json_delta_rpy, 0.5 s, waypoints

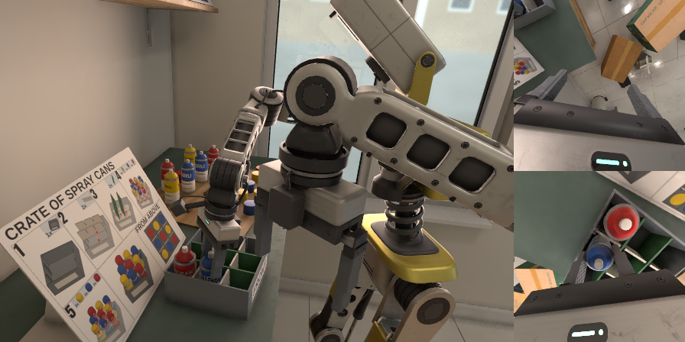R 482 106 95, 14 5 -99, 36 -93 0, 46. L 386 394 308, 0 0 -100, -57 82 0, 110. Base. Camera 496 709 566, -15 -91 -38, -99 14 6

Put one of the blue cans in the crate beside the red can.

{"right": {"position": {"x": 0.0, "y": 0.0, "z": -2.0}, "rotation": {"roll": 0.4, "pitch": 0.3, "yaw": 0.0}, "grip": 0.55}, "left": {"position": {"x": -0.5, "y": -0.2, "z": 0.0}}}
